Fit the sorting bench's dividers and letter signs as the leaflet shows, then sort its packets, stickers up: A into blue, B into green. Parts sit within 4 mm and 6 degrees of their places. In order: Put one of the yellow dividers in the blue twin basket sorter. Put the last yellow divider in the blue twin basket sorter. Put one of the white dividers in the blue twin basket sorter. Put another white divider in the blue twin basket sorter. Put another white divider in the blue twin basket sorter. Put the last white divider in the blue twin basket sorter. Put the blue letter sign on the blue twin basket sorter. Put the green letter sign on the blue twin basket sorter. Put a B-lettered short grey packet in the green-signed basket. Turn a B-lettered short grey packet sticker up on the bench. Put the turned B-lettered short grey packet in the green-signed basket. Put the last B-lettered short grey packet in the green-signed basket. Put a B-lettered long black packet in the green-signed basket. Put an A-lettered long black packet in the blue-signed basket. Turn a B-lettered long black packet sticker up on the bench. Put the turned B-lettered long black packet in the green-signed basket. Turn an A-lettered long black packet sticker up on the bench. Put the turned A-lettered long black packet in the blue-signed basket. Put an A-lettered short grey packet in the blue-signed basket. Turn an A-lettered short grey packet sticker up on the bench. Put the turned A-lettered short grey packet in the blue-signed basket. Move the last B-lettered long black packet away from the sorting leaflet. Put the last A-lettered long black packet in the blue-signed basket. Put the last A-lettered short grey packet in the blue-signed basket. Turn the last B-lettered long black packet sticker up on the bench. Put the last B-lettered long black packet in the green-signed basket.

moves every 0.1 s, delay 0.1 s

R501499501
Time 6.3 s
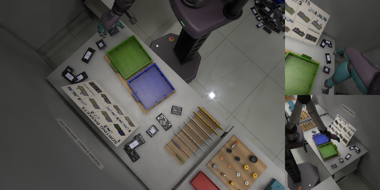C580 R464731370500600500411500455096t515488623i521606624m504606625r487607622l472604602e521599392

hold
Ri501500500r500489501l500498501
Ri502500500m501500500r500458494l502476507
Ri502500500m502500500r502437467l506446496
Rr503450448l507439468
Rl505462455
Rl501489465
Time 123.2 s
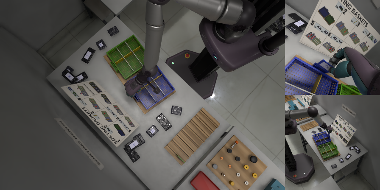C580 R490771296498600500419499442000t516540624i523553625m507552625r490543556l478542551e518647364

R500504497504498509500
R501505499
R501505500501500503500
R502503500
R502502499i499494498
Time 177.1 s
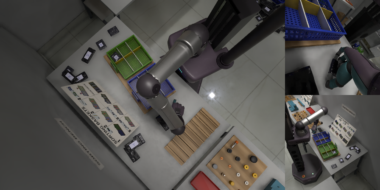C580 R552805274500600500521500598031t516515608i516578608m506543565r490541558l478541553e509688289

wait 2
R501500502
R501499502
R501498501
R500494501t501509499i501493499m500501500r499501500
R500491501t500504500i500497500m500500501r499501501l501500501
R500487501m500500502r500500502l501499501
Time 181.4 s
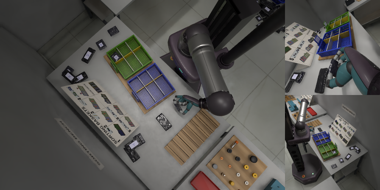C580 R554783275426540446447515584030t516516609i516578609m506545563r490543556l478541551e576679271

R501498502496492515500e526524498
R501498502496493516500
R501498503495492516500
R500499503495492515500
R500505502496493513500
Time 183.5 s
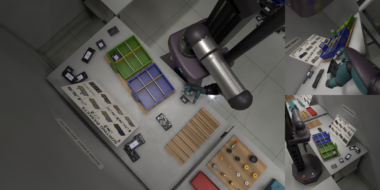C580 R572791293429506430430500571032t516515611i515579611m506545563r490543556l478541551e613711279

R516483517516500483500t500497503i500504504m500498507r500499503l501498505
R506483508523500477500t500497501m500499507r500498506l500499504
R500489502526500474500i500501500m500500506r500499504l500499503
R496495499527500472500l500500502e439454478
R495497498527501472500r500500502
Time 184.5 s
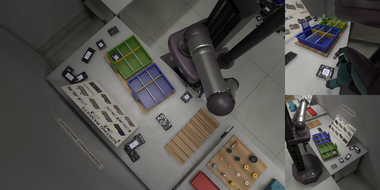C580 R578788300462585463430500571041t515508617i515585618m506543574r490541564l479539558e573679271

R494501497525500474500r500499501e417497513
R495501498520500479500e434503513
R497501498515500484500
hold
R500500500504499496500
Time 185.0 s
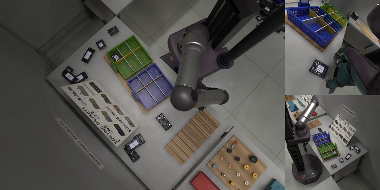C580 R577789300497600497430500571041t515508617i515585618m506543574r490540566l478539560e540676275

hold
R500499501500500500500
hold
R499500500
R495505496
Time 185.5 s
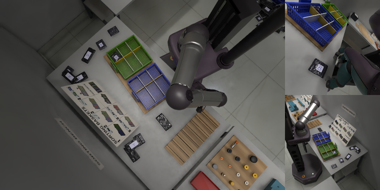C580 R577789300500600500430500571041t515508617i515585618m506543574r490540566l478539560e537676276

R490511490
R485517483
R482520480
R484524483
R489526489
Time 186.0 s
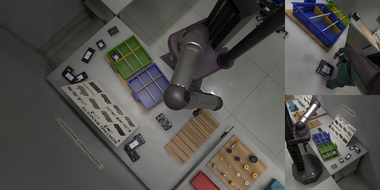C580 R573794294500600501430500571041t515508617i515585618m506543574r490540566l478539560e535679276

R495523494
R498517498
R500512500
R500509501t500503497i500495493
R500510501500501500500t500505493i500495493
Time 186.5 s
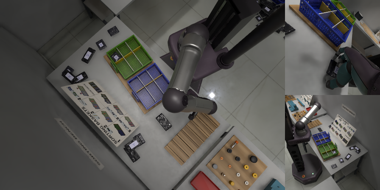C580 R570803291500600500430500571041t515508616i515585618m506543574r490540566l478539560e534685274

R499510502t501506493i501495493
R499509503t501506494i501496495
Rt501502500i500501500
Rt500503502i500496501m500500499r500500499l501500499
Rt500506503i501492501m500500497r500500497l501500497
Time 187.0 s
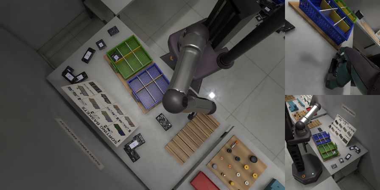C580 R570805291500600500430500572032t515515608i516580608m506543574r490540566l478539560e535687273

Rt500510501i501489499
Rm500500497r500500497l500500497
Rt501511499i502490497m500500497r500500497l500500498
R500503502m500500497r500500497l500500498
Rm500500497r500500497l501501498
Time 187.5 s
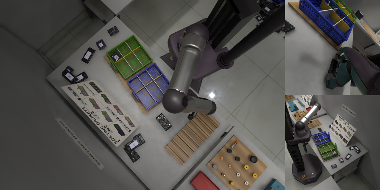C580 R570805291500600500430500572031t515515609i516578609m506544570r490540562l479540556e535687273

R500502502
Rm500500497r500501497l500501498
R500501502
R500500502m500500497l500500498
R500498502
R500495501m500501498r499501499l500501499
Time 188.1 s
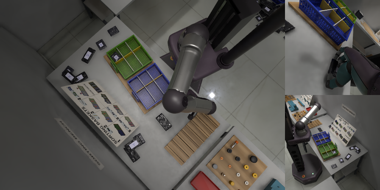C580 R570805291501600500430500572031t515515609i516578609m506544565r491541557l479541552e535687273

R500491501t500507499i500495499
R500487501m500501501r499502500e496493504
R500486501
R500489501t501507499i501493498l500500501
Ri501492498
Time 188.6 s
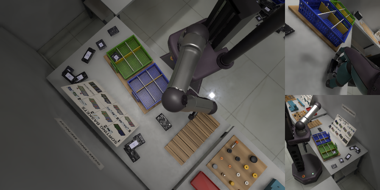C580 R570801291500600500430500572030t515516609i516577609m506545564r490542557l478542551e533684275

Rt501508498
Rt500509498i501491498m500500499r500500499l501500499
hold
R499498500
R493490494
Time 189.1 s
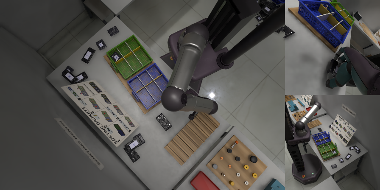C580 R570800291500600501430500572030t515516609i516577609m506545564r490542557l478542551e533683275

R485480487
R475471481500501501500
R466467481500503502500
R456467492500508504500
R447471506500513507500
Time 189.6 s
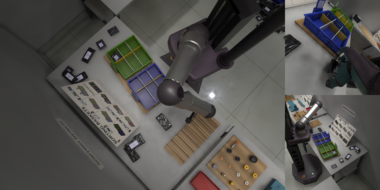C580 R562791285499600501431499573030t515516609i516577609m506545563r490542556l479542551e527674281

R440477521501518509500e471474536
R438481529501521510500e472477537
R437483534501522511500e474479538
R437483534501522512500
R438483535501522512500
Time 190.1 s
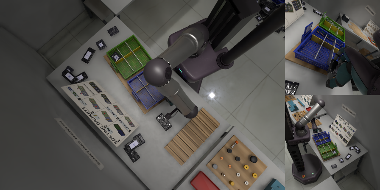C580 R535780292487599503453491588030t515516609i516577609m506545563r490542556l479542551e515662298

R438484535501522511500
R440485537501523511500
R443486539502523512500
R448487542502523512500
R453489545502523512500
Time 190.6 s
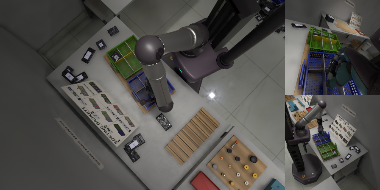C580 R507773308473596512489485598030t515516609i516577609m506545563r490542556l479542551e508653314

R458490548501524512500e491494530
R463492550501524512500
R468493552501523512500
R471495553501523512500
R475496555501523512500
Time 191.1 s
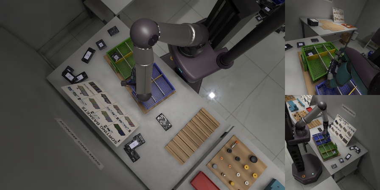C580 R488769330463589526527484595030t515516609i516577609m506545563r490542556l479542551e504650327

R478497557501524512500
R481497558502524512500
R481497558502524512500
R481498558501523512500e492502528
R482500557501522512500
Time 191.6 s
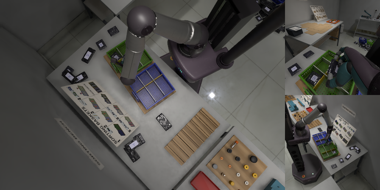C580 R477768355460581542562491578030t515516609i516577609m506545563r490542556l479542551e502649338

R485510547501518510500
R490521534501514507500
R495532518
R498535508
R501525502
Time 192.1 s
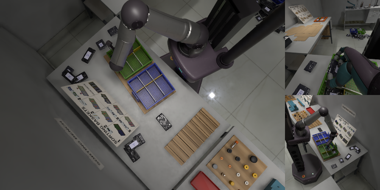C580 R470773374462576553581500559030t515516609i516577609m506545563r490542556l479542551e495655346

hold
R501502500
hold
hold
R501507500
R501514500
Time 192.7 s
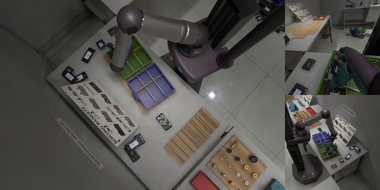C580 R470780375462575553581500559030t515516609i516577609m506545563r490542556l479542551e492661345

R502519500
R501519501
R502517501
R501513501
R501508500
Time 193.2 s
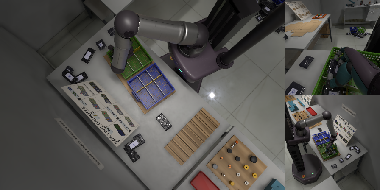C580 R470787375462575553581500559030t515516609i516577609m506545563r490542556l479542551e488667344

hold
hold
hold
R501500500t500508498i501494499m500500499
R501499499t500503500i500498500m500500499
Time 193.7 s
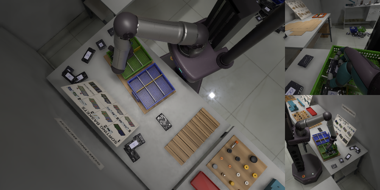C580 R470789375462576553581500559030t515516609i516577609m506545563r490542556l479542551e488668343

R502497498t500499502i500501502m500500501
R503494498m500500501
R503491498t499497505i500503505
R502490499t500496505i499505506m500499504r500499504l500499503
R501493499t500496503m500499507
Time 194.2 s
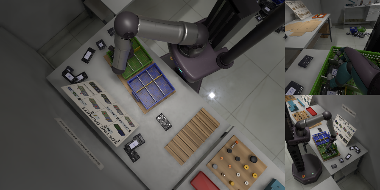C580 R471787374462575553581500559035t514513614i515581615m506545565r490542557l478541552e489666343

R501496500t501497501i500503502m500499507r500497504l501497504
Rm500500506r500499505l500499504
R501499501i500501500l500499504
Rm500500502r500501503
Rm500500501r500500502
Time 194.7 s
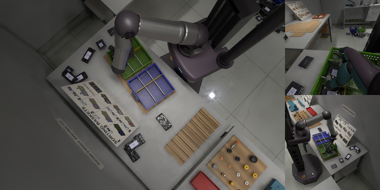C580 R471786374462575553581500559039t515510615i515584617m506544573r490540564l478539558e489665343

Rm500500501r500500502l501500502
R501493500
R501482500
R501468500499504500500e514475512
R501458501497510498500
R500462501494519496500
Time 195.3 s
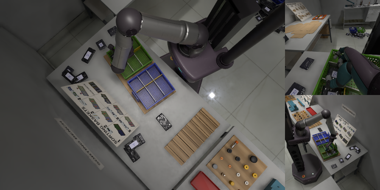C580 R471780374462576554582500558039t515510615i515584617m506544574r490540566l479539560e492661344

R500476501492528495500
R500490501490535494500
R500497502490538493500
R500498503489538492500
R501499503489538492500
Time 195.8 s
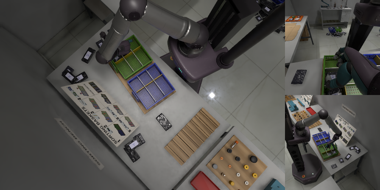C580 R472770374491584554598498520039t515510615i515584617m506544574r490540566l479539560e494656357

R501499503489538493500
R500500504489539494500
R497500505490539495500
R495502506491539497500
R493503507493539498500
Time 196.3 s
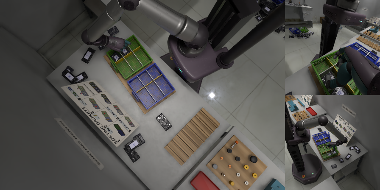C580 R473770375528590533592486463039t515510615i515584617m506544574r490540566l479539560e491665372

R490503508494540499500
R487504509496540501500
R485505509497540502500
R482506510499540504500
R480506510501540504500
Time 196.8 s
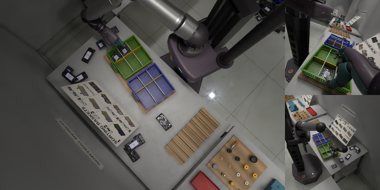C580 R469772377540592504554480418039t515510615i515584617m506544574r490540566l479539560e494671388

R476507510503540505500
R473508510505539506500
R470509511507539507500t500499501i500501501
R467510511509539508500
R466510511510539508500
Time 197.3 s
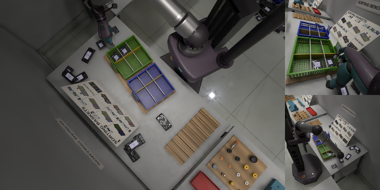C580 R457775381529595486498486401040t515509615i515584617m506544574r490540566l479539560e500671398

R465510511511538508500
R465510510512538508500
R465511510512538508500
R465511510512538508500
R466512510511537508500
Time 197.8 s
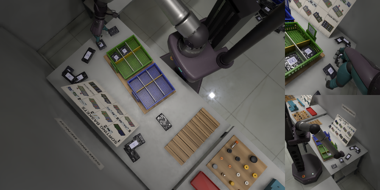C580 R438781386509599491439498421041t515509616i515585618m506544574r490540566l479539560e504665399

R472514507510530506500
R483519504507519504500
R493518501e495511502
R499512499e497508502
R501504499e499503501
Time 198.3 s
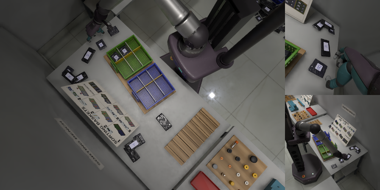C580 R428788389501600499416501446041t515509616i515585618m506544574r490540566l479539560e503667399

hold
hold
hold
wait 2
R502499498
hold
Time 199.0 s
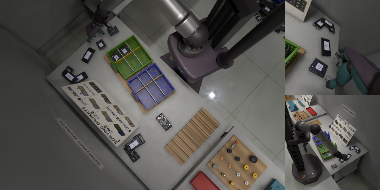C580 R428789389501600500416500446041t515509616i515585618m506544574r490540566l479539560e503668400

hold
hold
R506504494
R510510487500501501500
R516516481
R518520478
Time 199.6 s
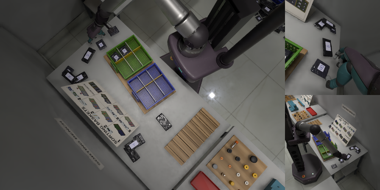C580 R429791387500600500416500446041t515509616i515585618m506544574r490540566l479539560e503668401

R516524481
R511525487
R506522494
R503517497
R501512499
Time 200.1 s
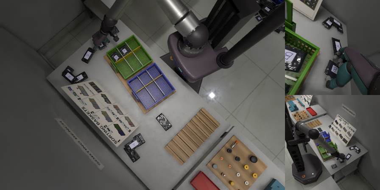C580 R435801380500600500415500447041t515509616i515585618m506544574r490540566l479539560e505676408

R501508500t500503497i500495493
R501509500t500506493i500495493
R501510500t500506493i501495493
R500508499t500505494i501496496
R501505499t500500501i500500501
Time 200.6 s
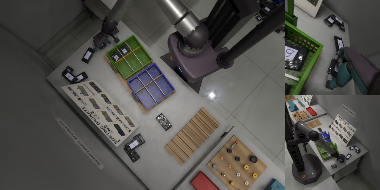C580 R435805380500600500415500447033t515513609i515580610m506544574r490540566l479539560e504680409

R501504499t500503502i500496501m500500499r500500499l500500499
Rt500507502i501492500m500500497r500500497l500500497
Rt500510501i501490499l501500497
Rt501510501m500500497r500500497
R501504500t501511499i501490497m500500497r500500497l501501497
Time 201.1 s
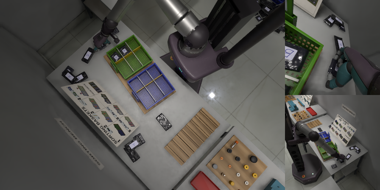C580 R435805380500600500415500447032t515514609i516578609m506544572r490540564l479539557e504680410

R501503500m500500497
Rm500500497r500500497l500500498
R501502500i501491497m500500497r500500497l500500498
hold
R501501499m500500497r500501497l500501498
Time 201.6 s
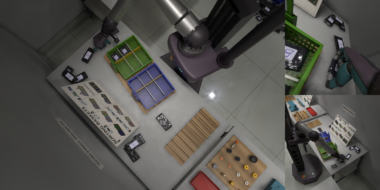C580 R435805380500600500415500447031t515514608i516577609m506544567r490540560l479540554e504680409

R501500499
R501498499t501507500i501495499m500501498l500501499
R501495500t501504500i500497500m500501500r500501500l500501500
R501491500m500500502r500501502l500500502
R501487500i500497499m500499503e500485492
